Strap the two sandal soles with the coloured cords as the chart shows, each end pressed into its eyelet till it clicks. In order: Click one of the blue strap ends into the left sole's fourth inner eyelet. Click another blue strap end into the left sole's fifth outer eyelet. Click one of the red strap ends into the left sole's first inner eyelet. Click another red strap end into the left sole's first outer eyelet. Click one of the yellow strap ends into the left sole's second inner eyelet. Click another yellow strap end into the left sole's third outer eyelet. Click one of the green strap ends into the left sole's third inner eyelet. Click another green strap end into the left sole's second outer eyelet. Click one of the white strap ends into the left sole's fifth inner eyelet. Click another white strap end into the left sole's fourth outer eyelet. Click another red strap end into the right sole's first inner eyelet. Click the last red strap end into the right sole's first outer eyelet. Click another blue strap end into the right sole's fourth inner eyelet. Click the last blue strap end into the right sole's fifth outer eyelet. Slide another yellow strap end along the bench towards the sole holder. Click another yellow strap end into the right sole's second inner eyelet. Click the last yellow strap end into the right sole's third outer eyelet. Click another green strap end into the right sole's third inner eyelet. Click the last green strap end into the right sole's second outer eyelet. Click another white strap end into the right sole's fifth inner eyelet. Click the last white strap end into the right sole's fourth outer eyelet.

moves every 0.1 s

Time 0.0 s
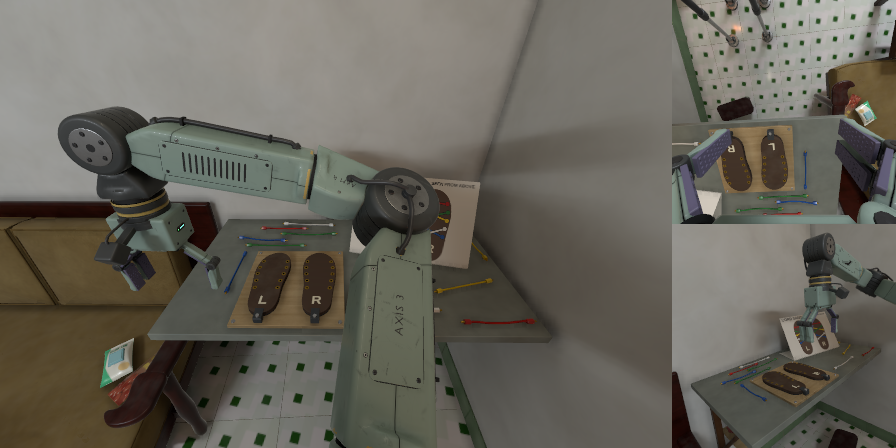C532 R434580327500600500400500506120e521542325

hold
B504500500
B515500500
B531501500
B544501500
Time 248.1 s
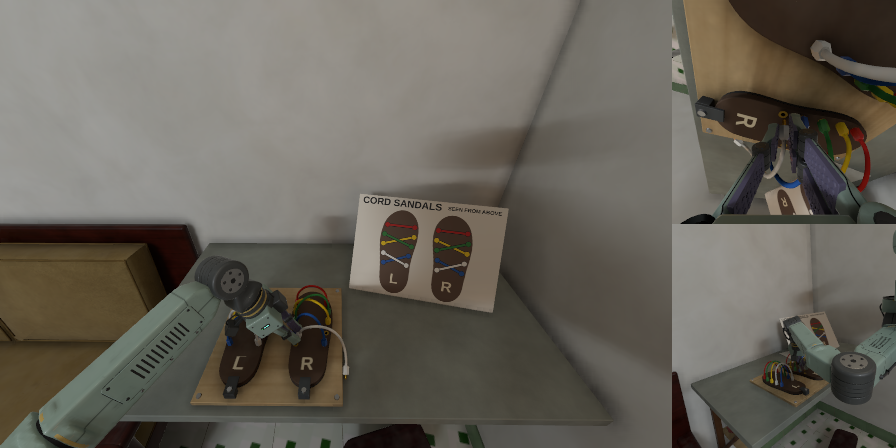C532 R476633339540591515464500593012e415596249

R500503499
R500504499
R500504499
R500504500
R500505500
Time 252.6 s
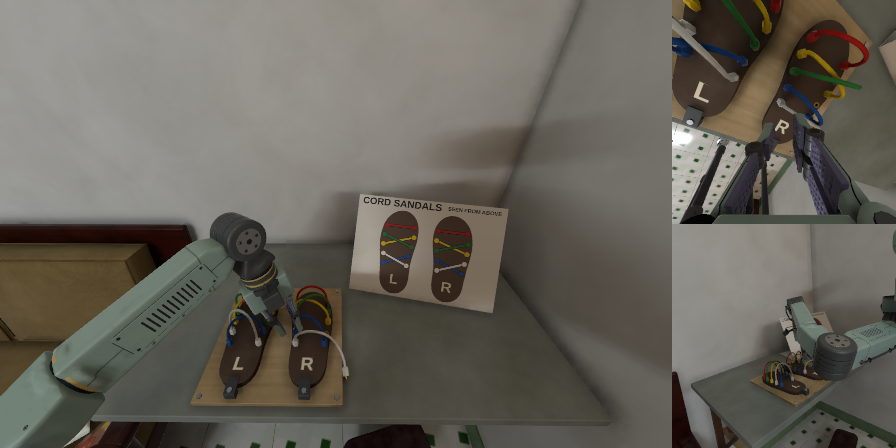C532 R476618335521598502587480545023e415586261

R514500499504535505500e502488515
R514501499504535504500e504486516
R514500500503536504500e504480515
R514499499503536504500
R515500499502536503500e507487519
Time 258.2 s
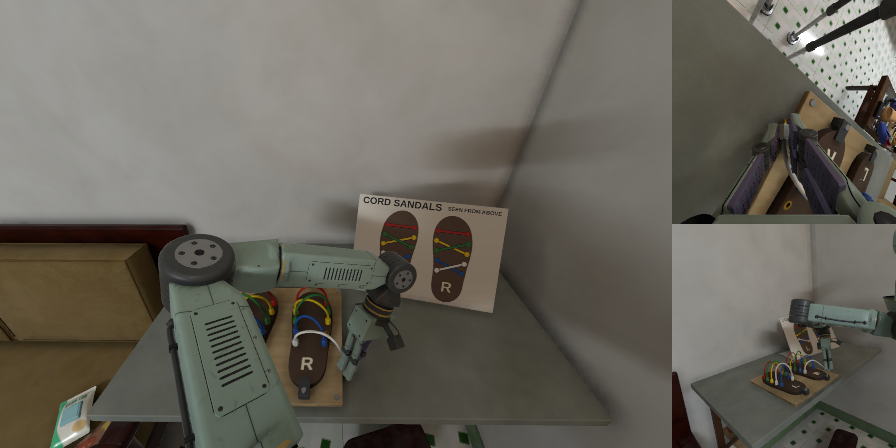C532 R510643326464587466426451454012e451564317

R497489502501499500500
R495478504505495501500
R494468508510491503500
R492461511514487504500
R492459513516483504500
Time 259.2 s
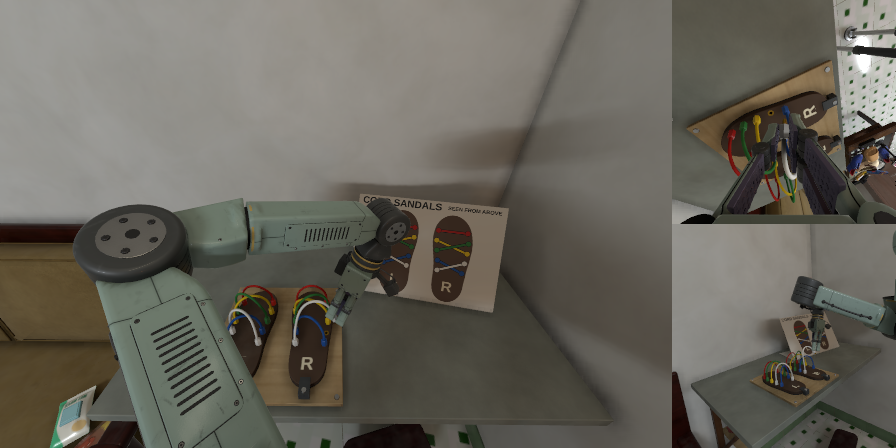C532 R503618344466594492468481407012e446546305

R487526515517482500500e486514495
R486532507515485499500e481527495
R487531503511489499500e484524495
R491523501506494500500
R496511500502498500500
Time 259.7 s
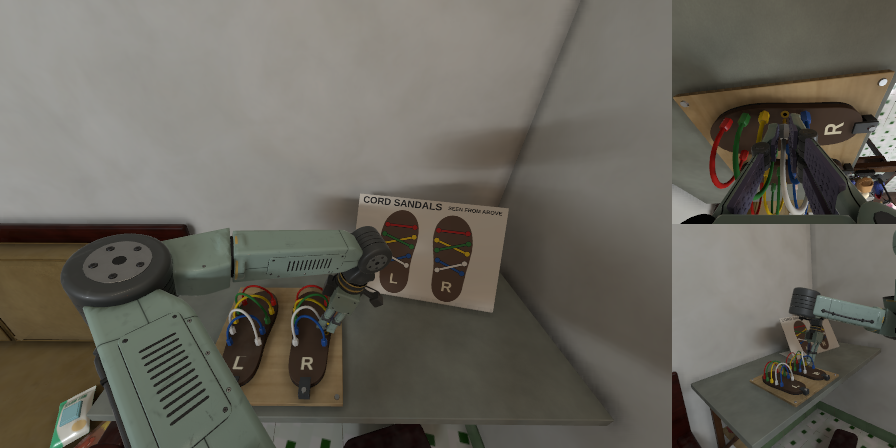C532 R496632347466594504488500401012e439555303

R498506500
hold
hold
hold
R500500500501500500500
R500502499502500500500
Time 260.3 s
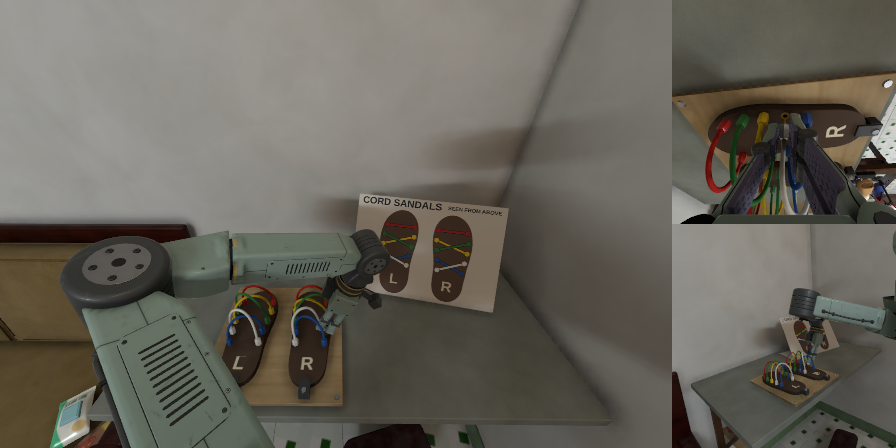C532 R496633347466594504489501401012e439555303

R499504499503501499500
R499504499
R500504500500500500500
R500505500
R501504500
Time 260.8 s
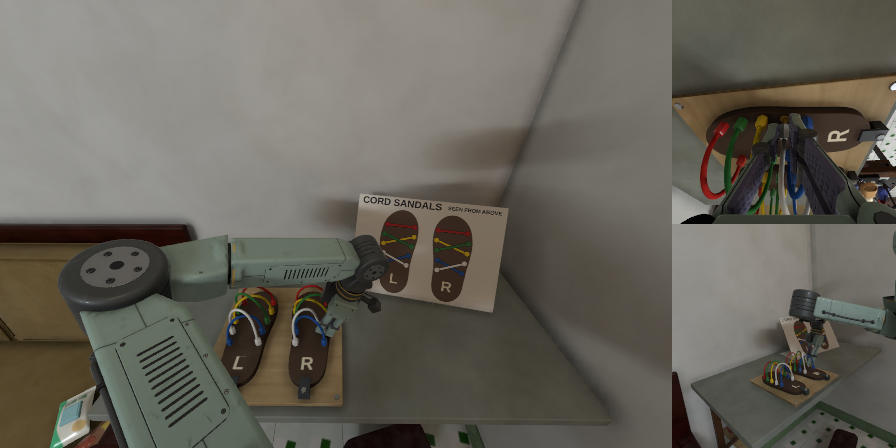C532 R496635347467594507488503401012e438556302

R503503500
R505503499
R507503499
R508502499
R507503499
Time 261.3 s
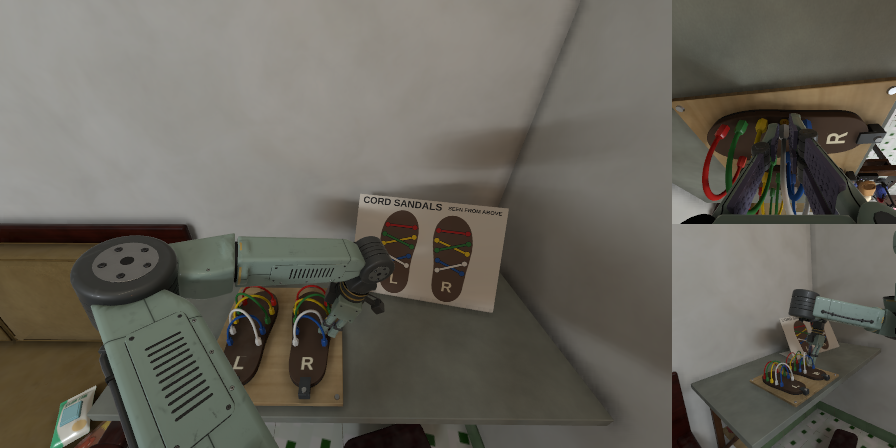C532 R498635346465594507488503401012e440556304

R506503500
R504504500
R503505500
R501506500
R501507500
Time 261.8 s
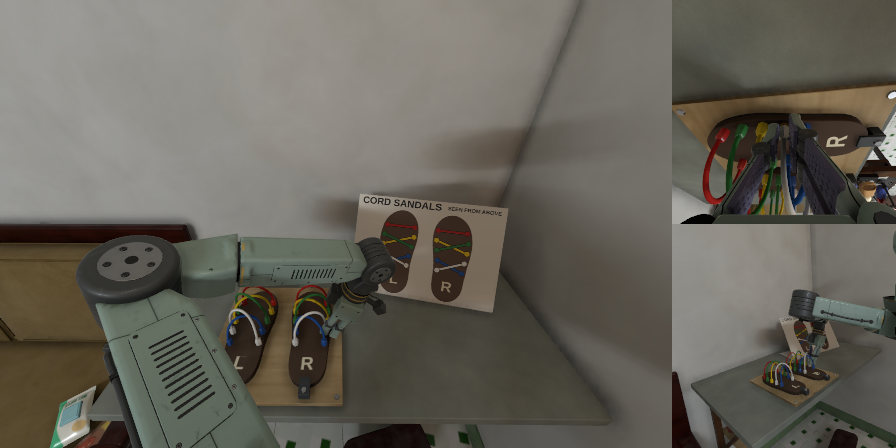C532 R498636346466594507488503401012e440556305

R501508500
R501509500
R501510500
hold
hold
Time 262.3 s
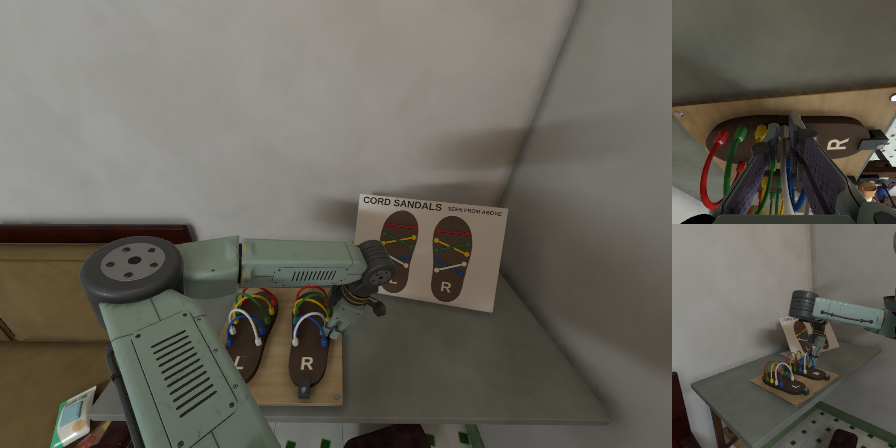C532 R498637347465594507488503401012e440557306

R500505501
R500502501
R500500501
R501498501500500499510
R501498501500500499508
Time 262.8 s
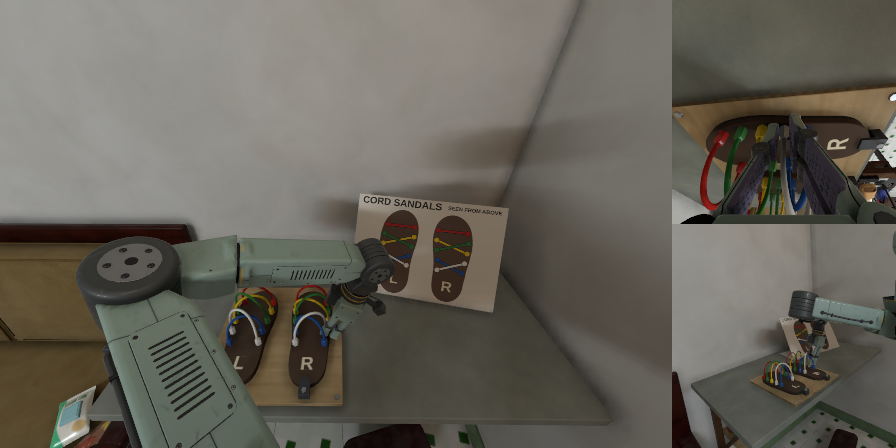C532 R498637346466594506488503401013e440557305

hold
hold
hold
R502497500
R506492499
R512484496
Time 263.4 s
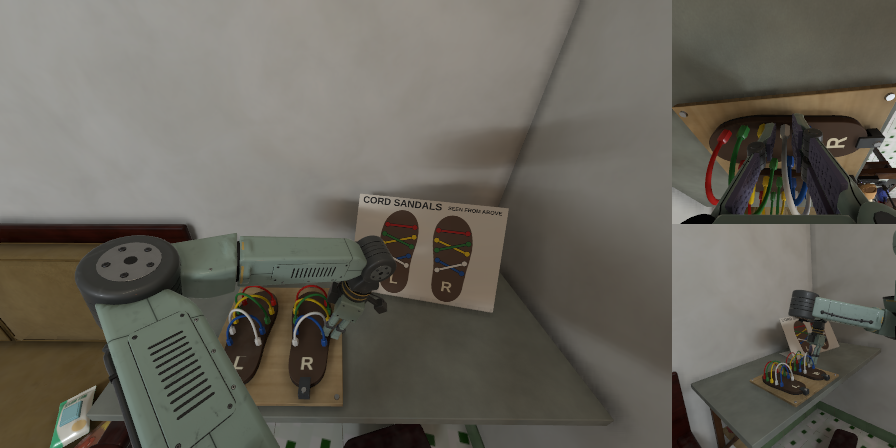C532 R500635346467594507488503401020e440556305

R516475493500500499503
R516464487499500495500
R514456481498500491540
R511448477497500487540
R508447476496500486540e480496474
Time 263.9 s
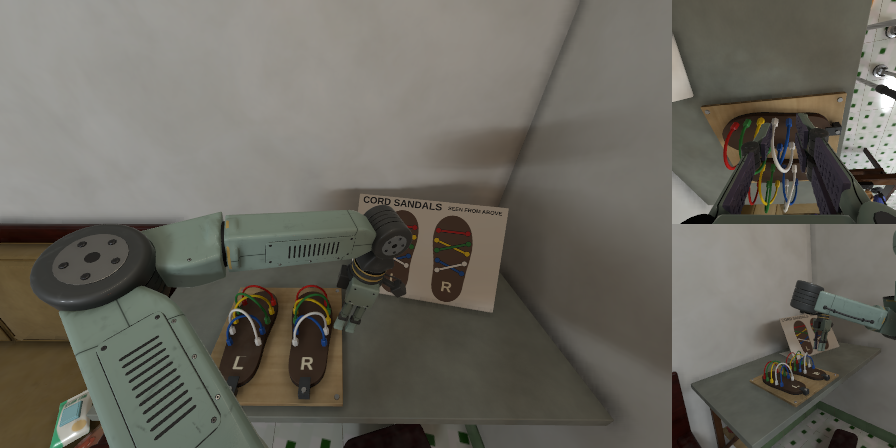C532 R508614338479598505488503401033e438549299

R507452474496500486540
R508461472496500487538
R507476476497500490500
R505489482498500494500
R503497490498500497500
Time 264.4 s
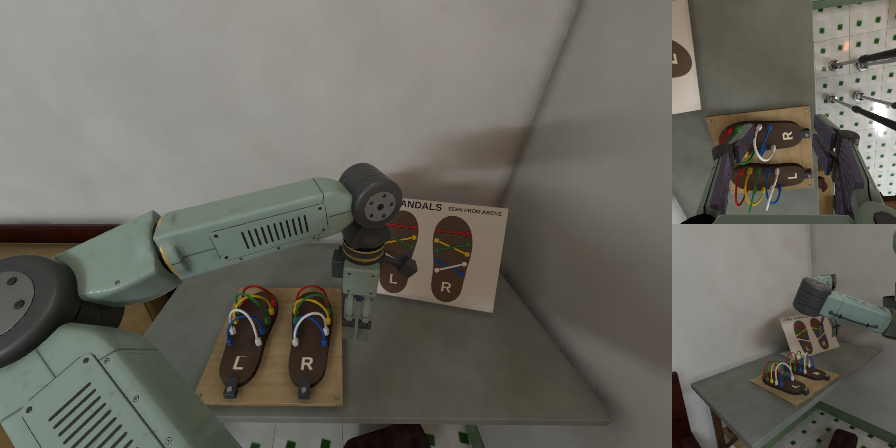C532 R512596326499600501488501401077e431550289

hold
hold
hold
hold
hold
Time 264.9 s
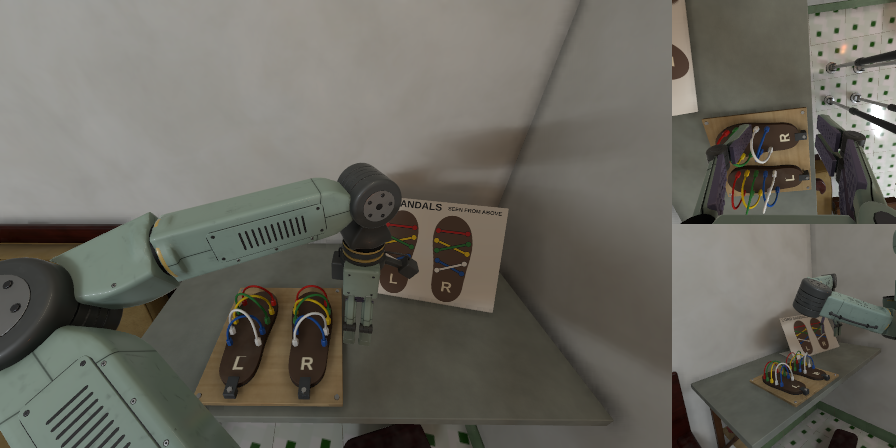C532 R512596325500600500488500401080e431550288

hold
hold
hold
hold
hold
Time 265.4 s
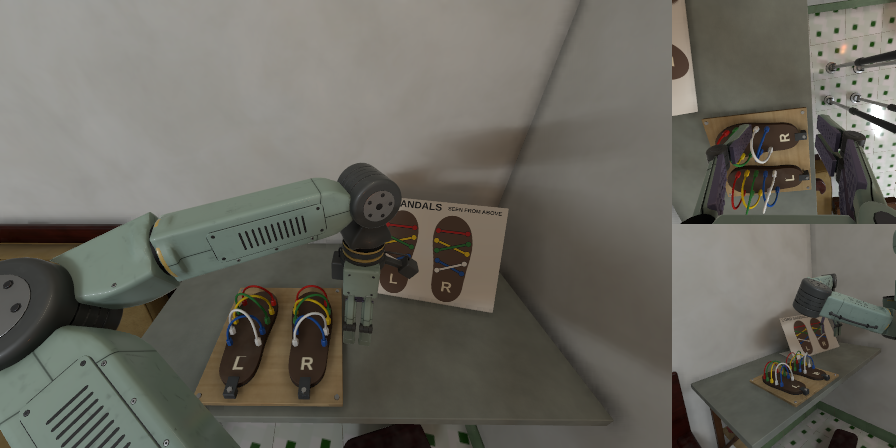C532 R512596325500600500488500401080e431550288

done
